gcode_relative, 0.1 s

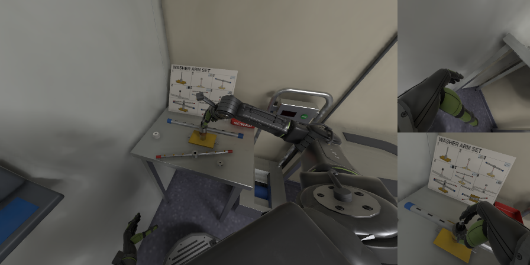R 537 -268 980, 24 34 -91, 80 -60 -1, 31, tips 15 23 125, 24 70 126, 6 69 126, -10 40 66, -21 39 60. L 321 131 686, 51 -76 -41, -75 -62 23, 96, tips 15 12 123, 21 -106 124, 4 -106 125, -13 -107 122, -28 -104 102. Base. Head -24 45. Camera 94 -35 1415, 64 -29 -71, -41 -91 0

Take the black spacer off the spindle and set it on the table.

T1 G91 G1 X0.1 Y0.3 Z-1.3 A0.0 B0.0 C0.0 S22.1
T1 M100 (thumb) 0.1 4.4 -0.2
T1 M100 (index) 0.0 -4.1 0.6
T1 M100 (middle) 0.0 -2.7 0.0
